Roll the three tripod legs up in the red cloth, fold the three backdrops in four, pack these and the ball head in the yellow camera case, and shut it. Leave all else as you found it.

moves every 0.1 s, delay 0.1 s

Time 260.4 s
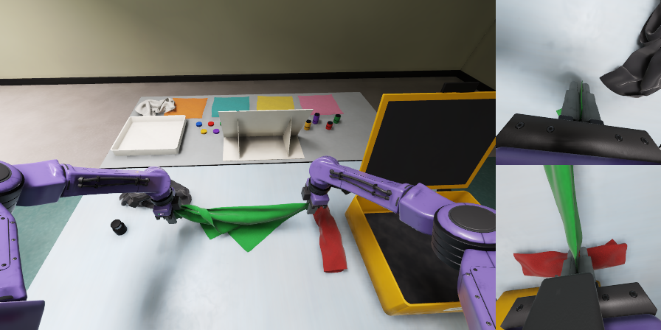C545 R561676361500600499494501600007e595587291 L437680353500600499495501600007e399569301 E509546

R496513518 L505519518
R497509512 L503513513
R498504507
hold
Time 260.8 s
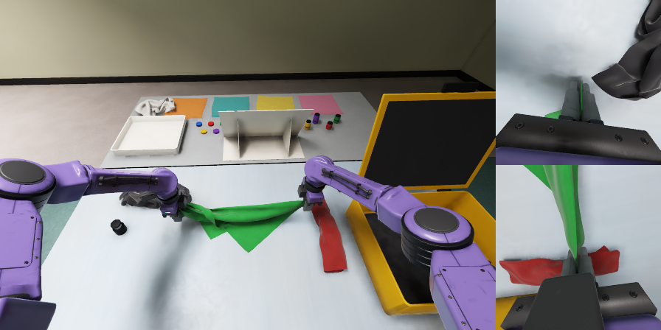C545 R560680366500600500494500600007e585592293 L438686358500600499495501600007e406575305 E509546

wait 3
L500500500
hold
hold
L500500500500500500540
L500500500500500500540
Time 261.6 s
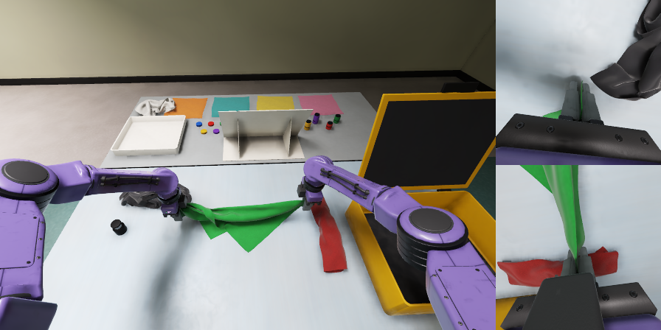C545 R559681367500600500494500600007e584593293 L438687359500600500495500600007e406576306 E509546

L500500500500500500538
hold
hold
hold
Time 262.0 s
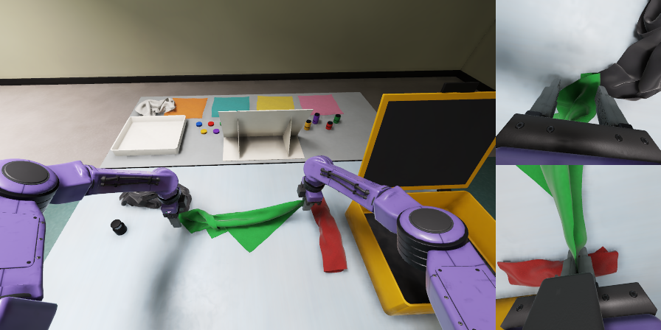C545 R559681367500600500494500600007e584593293 L438687359500600500495500600060e407576306 E509546

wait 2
L497495499500501500500
L494488499
L487475497500503500500
L483464495500504500500e476481482
